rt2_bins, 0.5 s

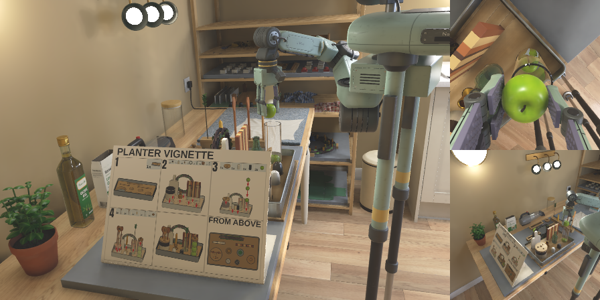R 535 14 256, 0 0 -100, -43 -90 0, 45. Base. Camera -116 1152 625, 56 -74 -37, -81 -58 -7

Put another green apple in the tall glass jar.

0 124 123 122 129 128 129 180 128 128 128
